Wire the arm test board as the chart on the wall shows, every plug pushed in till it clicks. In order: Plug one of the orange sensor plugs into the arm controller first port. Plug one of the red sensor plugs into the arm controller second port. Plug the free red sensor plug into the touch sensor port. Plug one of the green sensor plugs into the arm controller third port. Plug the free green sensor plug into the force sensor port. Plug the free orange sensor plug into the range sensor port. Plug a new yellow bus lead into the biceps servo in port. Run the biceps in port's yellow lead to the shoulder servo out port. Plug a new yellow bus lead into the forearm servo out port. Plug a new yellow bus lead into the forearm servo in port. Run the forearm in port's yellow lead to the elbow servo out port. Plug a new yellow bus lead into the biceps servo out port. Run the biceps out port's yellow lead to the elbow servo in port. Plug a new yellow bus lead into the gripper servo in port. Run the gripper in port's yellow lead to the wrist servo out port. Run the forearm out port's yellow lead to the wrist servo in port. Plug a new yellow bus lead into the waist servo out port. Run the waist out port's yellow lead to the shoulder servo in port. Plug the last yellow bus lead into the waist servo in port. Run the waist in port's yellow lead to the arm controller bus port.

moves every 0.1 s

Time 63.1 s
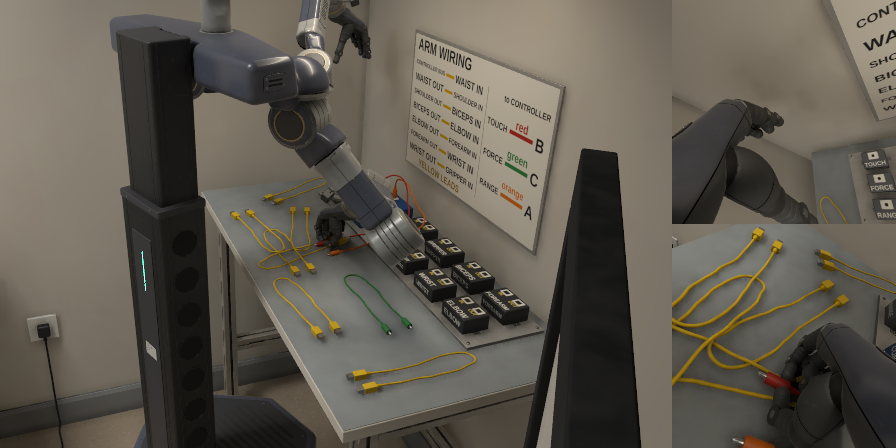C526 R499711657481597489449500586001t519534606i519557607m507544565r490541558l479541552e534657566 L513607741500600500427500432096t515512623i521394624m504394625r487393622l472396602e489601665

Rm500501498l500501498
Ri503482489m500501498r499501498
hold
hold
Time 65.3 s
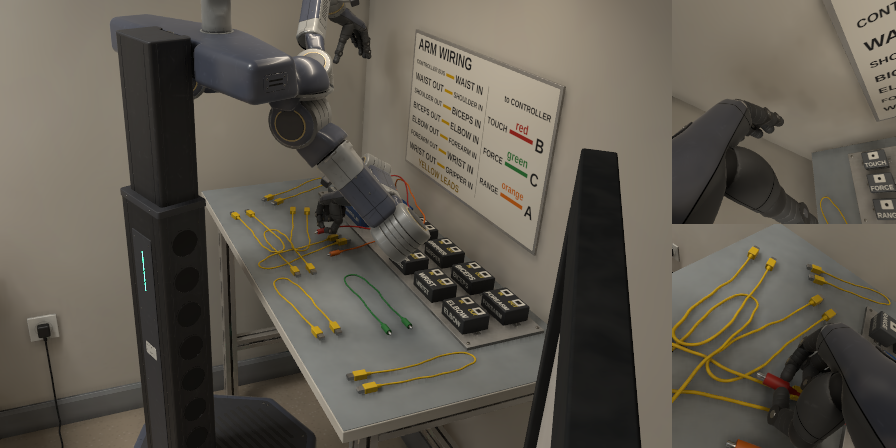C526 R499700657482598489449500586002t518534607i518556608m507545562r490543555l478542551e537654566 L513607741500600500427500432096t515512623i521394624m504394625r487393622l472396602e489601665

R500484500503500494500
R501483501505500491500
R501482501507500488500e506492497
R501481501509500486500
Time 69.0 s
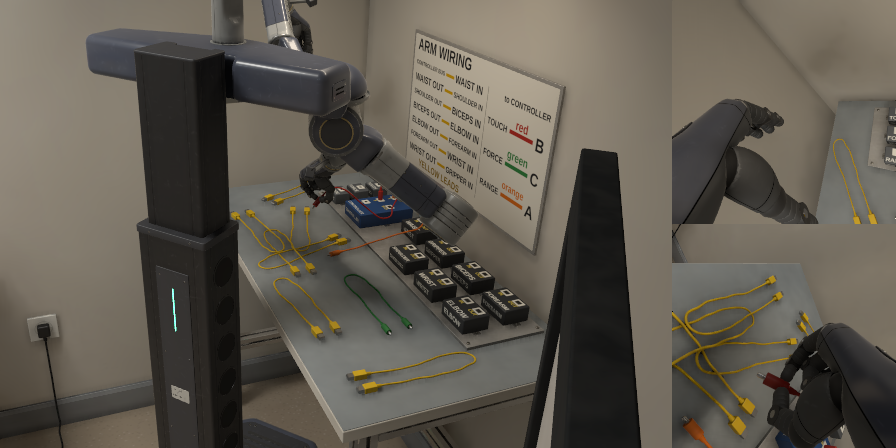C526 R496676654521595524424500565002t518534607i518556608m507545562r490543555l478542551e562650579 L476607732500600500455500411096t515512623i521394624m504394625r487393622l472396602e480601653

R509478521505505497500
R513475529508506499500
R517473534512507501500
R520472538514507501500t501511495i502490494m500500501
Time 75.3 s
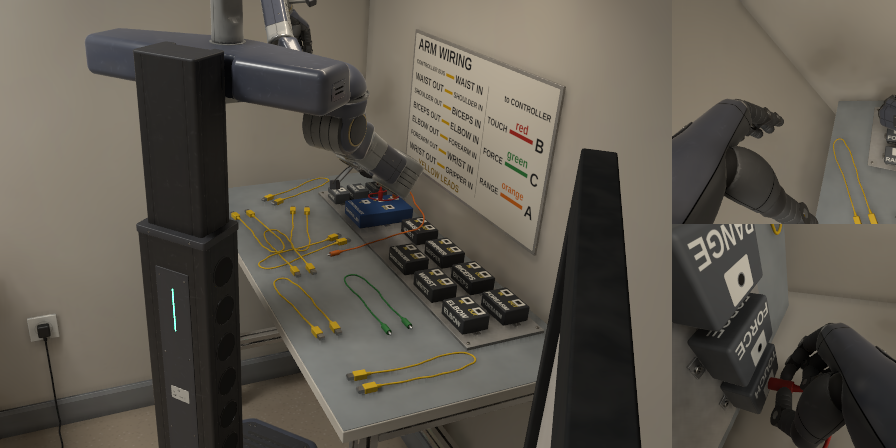C526 R538697740571564530461500592001t516535606i519557609m507545563r490543555l478542551e540648629 L476607732500600500455500411096t515512623i521394624m504394625r487393622l472396602e480601653

hold
R499501498500500500500t504519489i504481487
R499497499t503512493i502489491m500500502r500499502l500499501e503496502
R499496499t502498499i500504497m500499506r500498507l501498505
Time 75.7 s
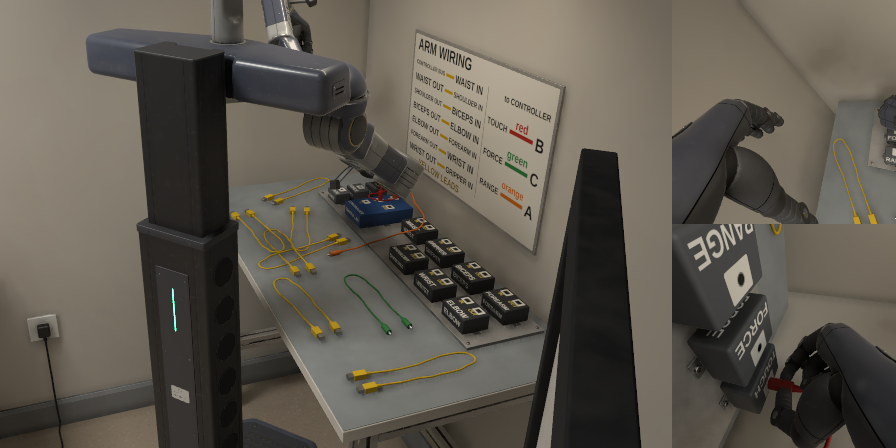C526 R538697740571564530461500592001t516535606i519557609m507545563r490543556l478542551e541647629 L476607732500600500455500411096t515512623i521394624m504394625r487393622l472396602e480601653

R499495499t501489501i498515499m500497509l501497506
R495489497t500486501i498517499m500499508r500498508l501498506
R492483494t499487502i498514501m500500506l501499504
R488478490t499494500i499505500
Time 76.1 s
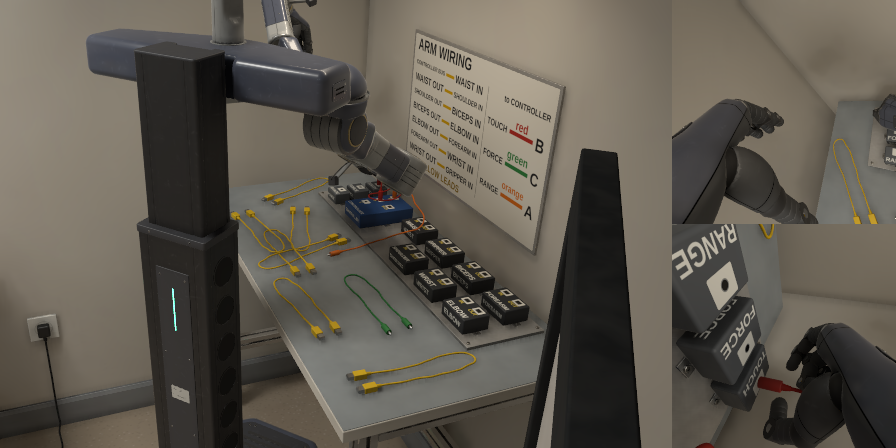C526 R537692739571564530461500592021t517522607i517573607m507543573r490540565l478539558e542646629 L476606732500600500455500411096t515512623i521394624m504394625r487393622l472396602e480601652

R484474485499501501500l500500502
R479469479498503504500t500500499
R475466474497504508500
R472466471495506511500e503494502
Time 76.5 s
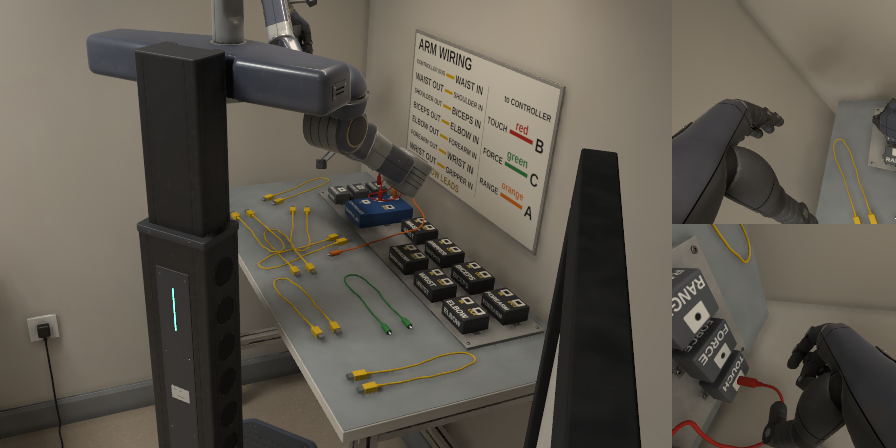C526 R528680730567569527464499593023t516520606i516574607m507543574r490540566l478539560e545646627 L476607732500600500455500411096t515512623i521394624m504394625r487393622l472396602e480601652

R470468469495507512500e500493505
R469471470495507512500
R470475473495507512500
R471481477496506511500
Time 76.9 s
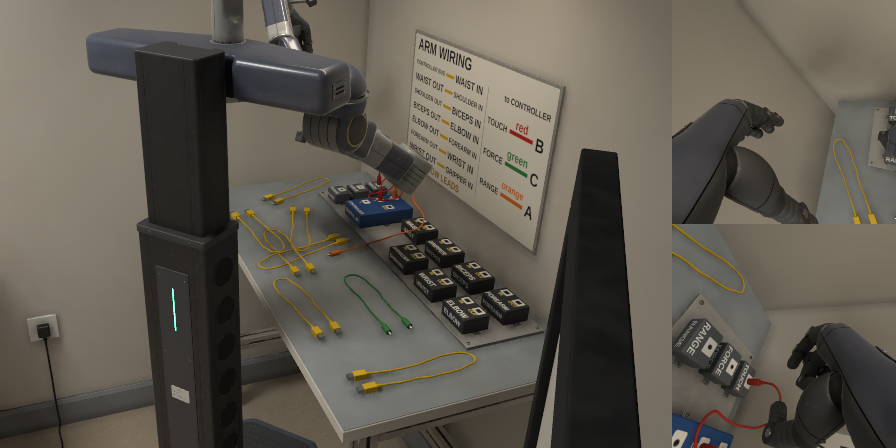C526 R514668717555582515473500596023t516520606i516574607m507543574r490540566l478539560e544644629 L476607732500600500455500411096t515512623i521394624m504394625r487393622l472396602e480601652

R474486482497505508500
R485493489498503505500
R495497496
hold
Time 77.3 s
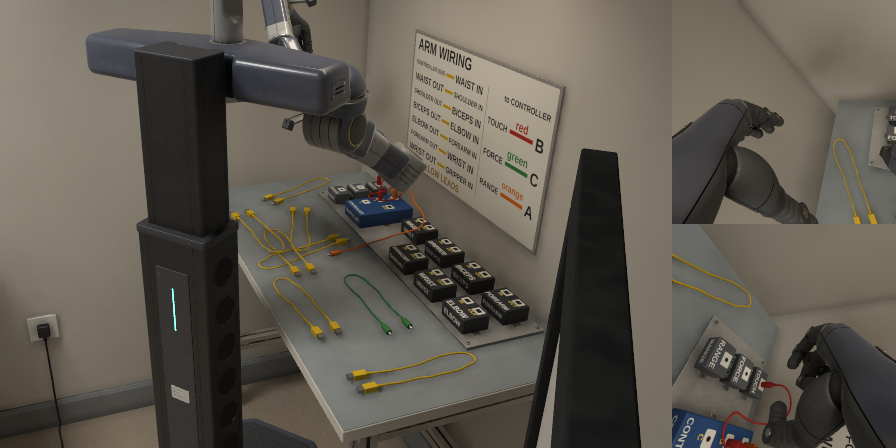C526 R507664712549587511478500597023t516520606i516574607m507543574r490540566l478539560e541645630 L476607732500600500455500411096t515512623i521394624m504394625r487393622l472396602e480601652

hold
hold
B499500497
B497501491
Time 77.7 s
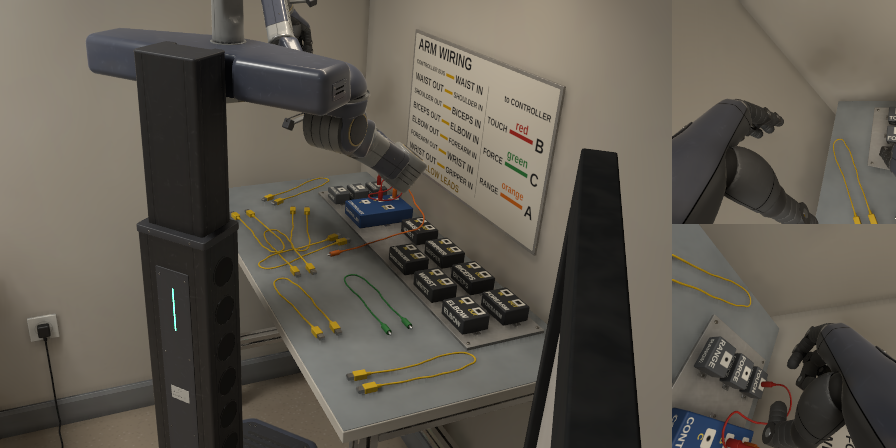C526 R507664712549587511478500598023t516520606i516574607m507543574r490540566l478539560e541645630 L477607732500600500454500411096t515512623i521394624m504394625r487393622l472396602e480601652

B495502485
R499499498 B494502479
B492502473
B490503467
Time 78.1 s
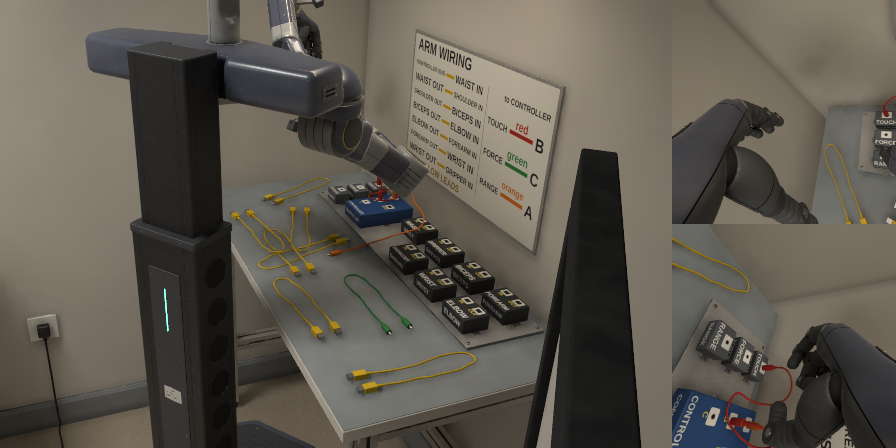C526 R513664706549587508484500599023t516520606i516574607m507543574r490540566l478539560e542645622 L484607728500600500449500414096t515512623i521394624m504394625r487393622l472396602e482601648

B488504461
B487505456
B485505451
B483505446
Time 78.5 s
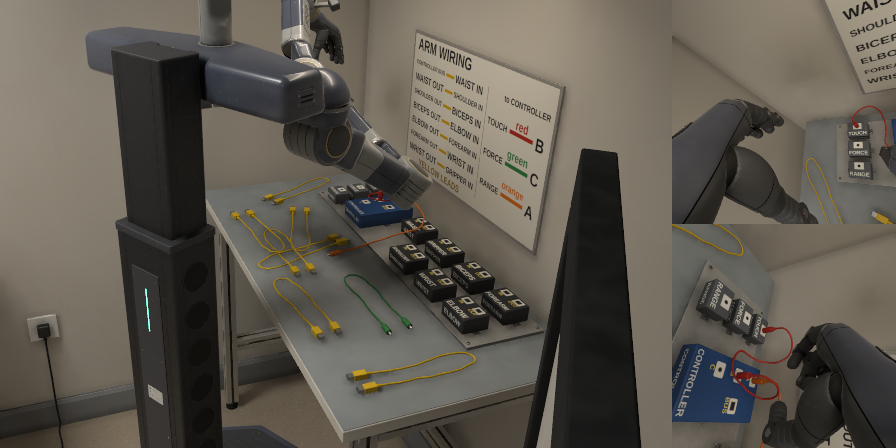C526 R524664692550587501497500600023t516520606i516574607m507543574r490540566l478539560e542645605 L498607718500600500438500422096t515512623i521394624m504394625r487393622l472396602e486601638

B482506442
B481507437
B480507433
B479508430
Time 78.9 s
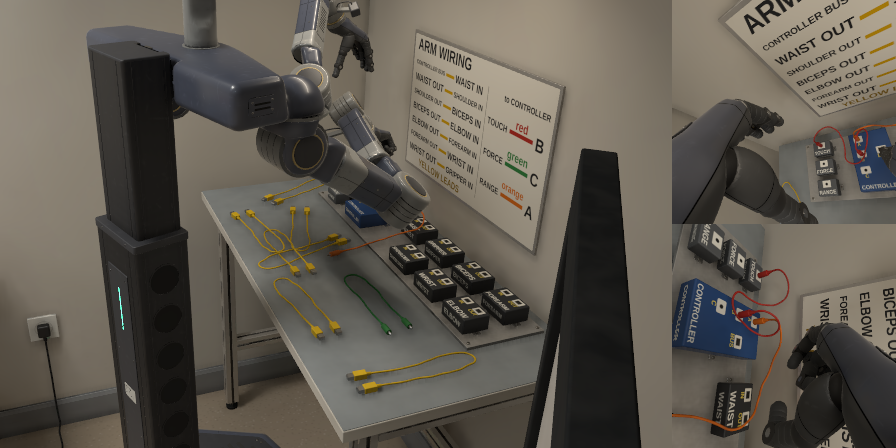C526 R537664669549587491517500599023t516520606i516574607m507543574r490540566l478539560e537645580 L516607699500600500424500435096t515512623i521394624m504394625r487393622l472396602e488601624

B478508427
B477508424
B476509421
B476509419
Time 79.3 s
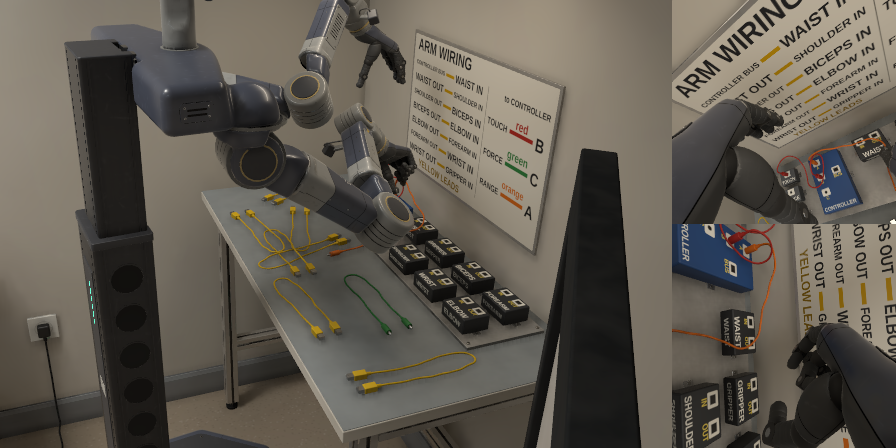C526 R545664639546587480539500592023t516520606i516574607m507543574r490540566l478539560e525645553 L532607673500600500411500455096t515512623i521394624m504394625r487393622l472396602e488601607

B476509418
B475509417
B475510417
B475510417
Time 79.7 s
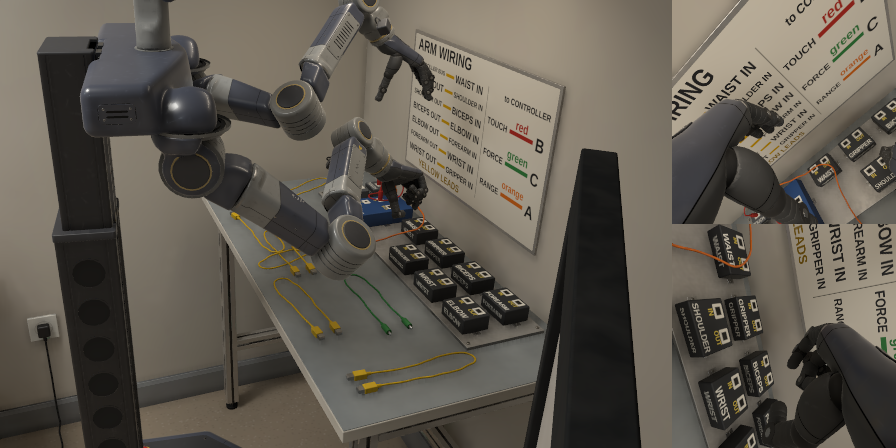C526 R547664605539587469561500579023t516520606i516574607m507543574r490540566l478539560e505645527 L542607641500600500402500479096t515512623i521394624m504394625r487393622l472396602e483601588

B475509417
B475509418
B476509419
B476509421
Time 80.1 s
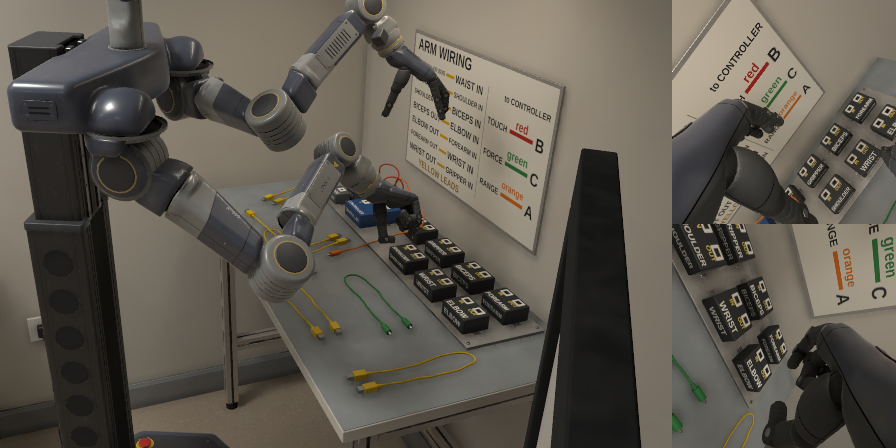C526 R539664571530587460579500561023t516520606i516574607m507543574r490540566l478539560e479645506 L544607608500600500400500504096t515512623i521394624m504394625r487393622l472396602e473601571

B477508423
B478508426
B479508429
B479507432
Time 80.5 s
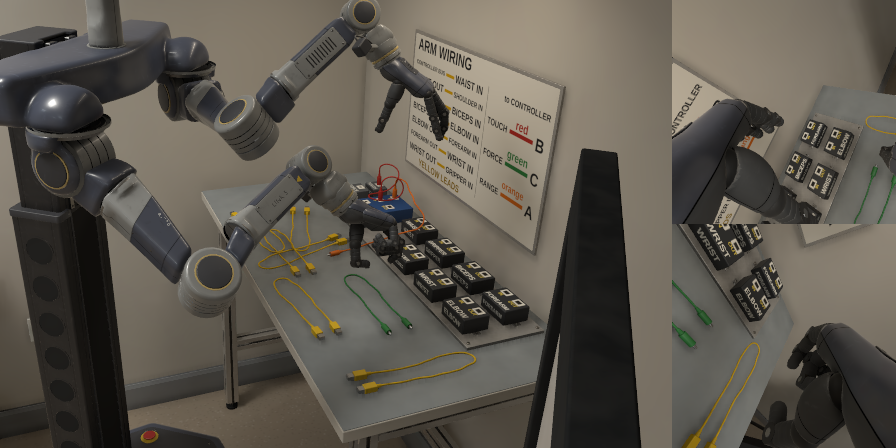C526 R525664544520587455591500541023t516520606i516574607m507543574r490540566l478539560e452645494 L538607578500600500404500527096t515512623i521394624m504394625r487393622l472396602e461601559

B480507436
B482507440
B484506445
B485505450
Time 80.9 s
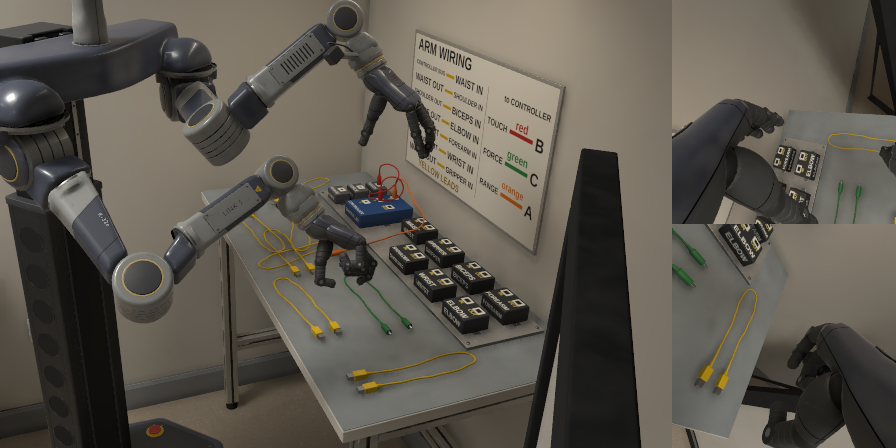C526 R509664524511587451597500523023t516520606i516574607m507543574r490540566l478539560e428645489 L529606556500600500410500544096t515512623i521394624m504394625r487393622l472396602e449601551

B486504455
B488504460
B490503465
B491503471
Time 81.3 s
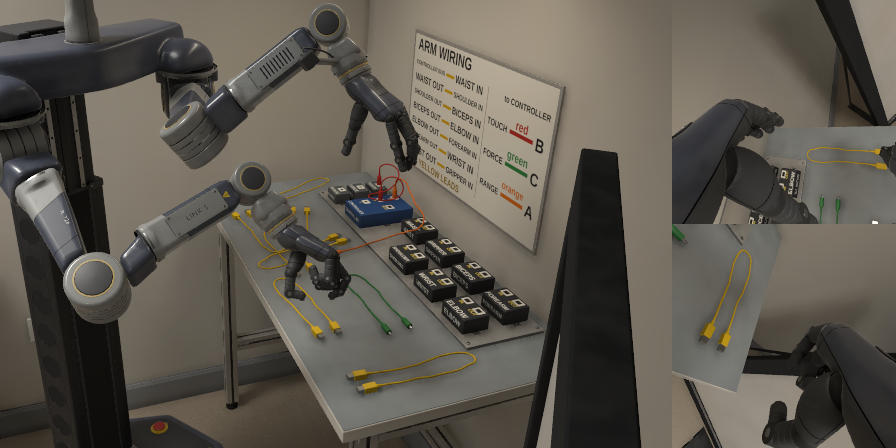C526 R497664513505587450599500511023t516520606i516574607m507543574r490540566l478539560e412645488 L520607541500600500417500555096t515512623i521394624m504394625r487393622l472396602e441601547

B493502477
B495502484
B497501490
hold
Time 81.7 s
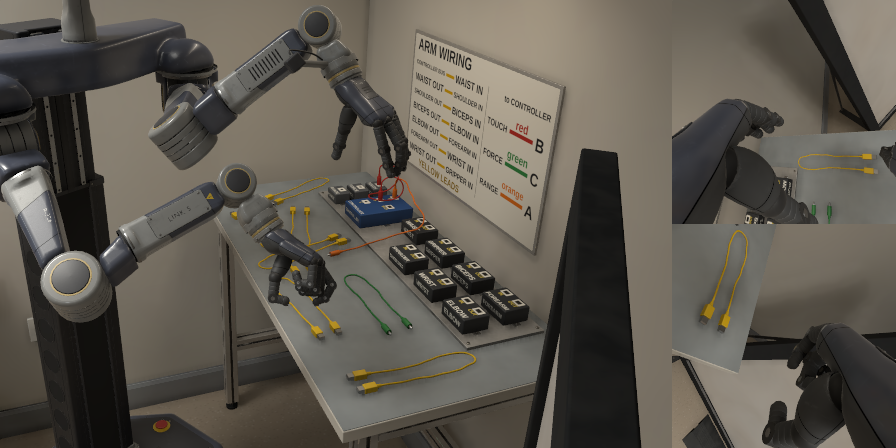C526 R491664509502587450600500505023t516520606i516574607m507543574r490540566l478539560e405645489 L516607536500600500420500560096t515512623i521394624m504394625r487393622l472396602e437601546

hold
hold
hold
Li498500500m500512501r500507501l500501500
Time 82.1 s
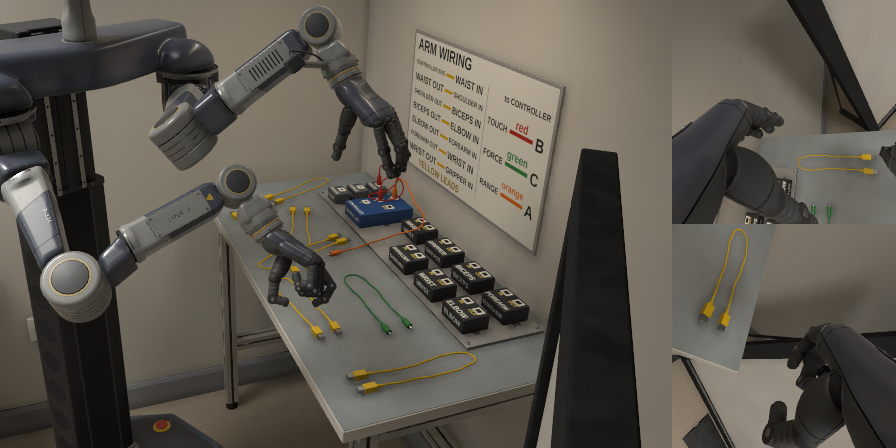C526 R491664508502587450600500505023t516520606i516574607m507543574r490540566l478539560e405645489 L516607535500600500420500560096t515512623i521394624m504394625r487393622l472396602e437601545

Li496500500m500543488r500533498l502518507
Li495500500m501559464r501561474l505549500
Lm502544455r502555453l507563474
Li498500500m502520465r500530451l504544455
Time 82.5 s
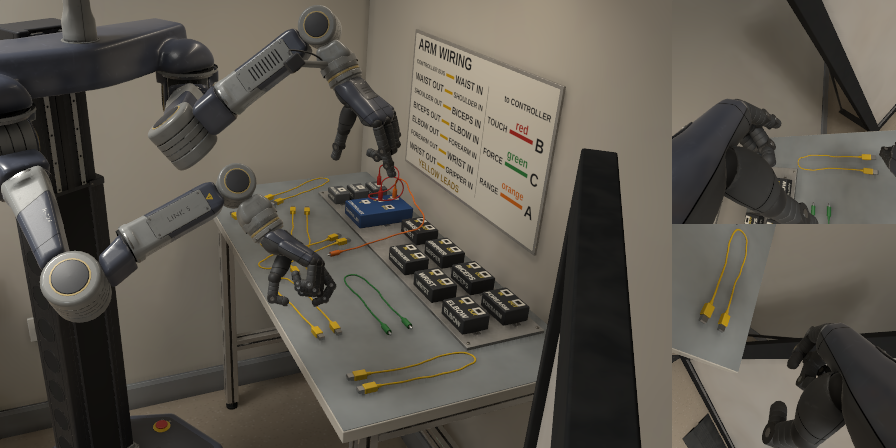C526 R491664509502587450600500505023t516520606i516574607m507543574r490540566l478539560e405645489 L516607536500600500420500560073t515512623i516395624m505452593r489453598l477445602e437601545

Lr500508472l501515461
Lm500502493r501501492l500501482
Lm500500495r501500498l501500493
R497497500499498500500 L500502503499497501500t500493501i500507501m500500497r501500496l501500496
